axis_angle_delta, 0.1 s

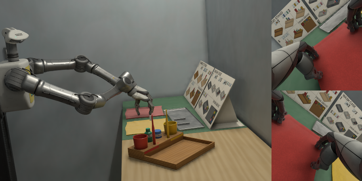R 811 -41 806, 0 0 -100, 97 -23 0, 56, tips 13 15 134, 25 87 135, 6 87 135, -11 88 131. L 853 149 805, 0 0 -100, -97 23 0, 56, tips 13 -15 134, 25 -87 135, 6 -87 135, -11 -88 132. Base. Camera 334 -2230 1416, 19 96 -20, 97 -21 -10

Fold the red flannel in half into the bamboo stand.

right position: 0.0 -0.1 0.0; gripper: 5.6; thumb: 0.0 0.0 0.0; index: 0.0 0.0 0.0; middle: 0.0 0.0 0.0; ring: 0.0 0.0 0.0
left position: -0.1 -0.2 0.1; gripper: 5.6; thumb: 0.0 0.0 0.0; index: 0.0 -0.1 0.0; middle: 0.0 0.0 0.0; ring: 0.0 0.0 0.0
base: 0.0 0.0 0.0
